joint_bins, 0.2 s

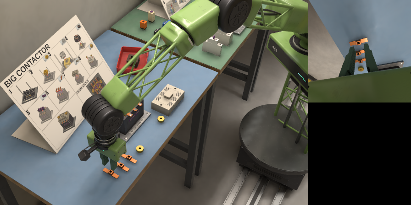R joints -18 59 59 0 62 -19, 1049 328 39, -1 0 -100, 60 -80 0, 24. Torso joints 629. Base. Camera 1154 1017 1024, -24 -66 -71, -94 34 1

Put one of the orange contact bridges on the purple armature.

127 130 128 126 125 125 59 128 128 128 128
